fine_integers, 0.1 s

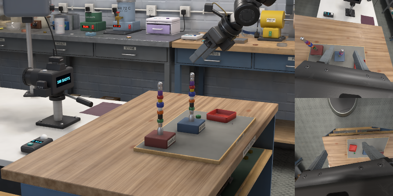R 450 -82 386, 0 0 -100, 0 100 0, 110. L 710 124 255, 67 -23 -71, -33 -94 0, 60. Camera 486 1609 517, 25 -94 -25, -97 -25 -1
44980,-8173,38625,-9,31414,-3,11000,71011,12378,25498,27542,-4680,11421,6036

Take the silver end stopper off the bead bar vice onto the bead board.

44966,-8180,38641,-8,31412,-1,11000,71132,12373,25378,27542,-4679,11418,2836
